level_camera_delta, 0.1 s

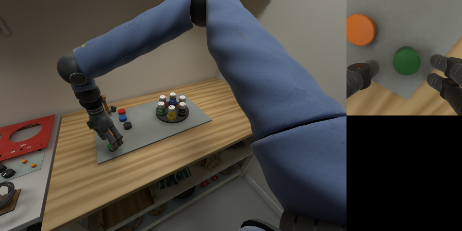R -303 509 421, 0 100 -1, 84 0 -54, 70, tips 0 -47 177, 15 45 178, -15 45 178. Base. Camera 1433, 0 64 77, 100 0 0

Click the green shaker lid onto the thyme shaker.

R501503500500500500491t500508500i500492500m500491500 B500500500
